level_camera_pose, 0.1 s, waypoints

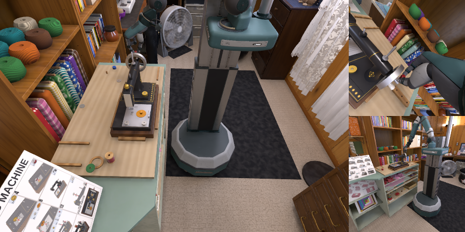R -175 487 838, -2 100 4, -98 -1 -19, 1, tips 16 35 124, 17 57 125, 6 45 63. Base. Camera 1606, 2 75 66, 100 -2 0
R456622459498600504402499481001t500500500i500500500m500500500 B500500500

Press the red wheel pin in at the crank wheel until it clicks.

R456622460497600504402498481000t502516495i502485494m500499500 B501500500
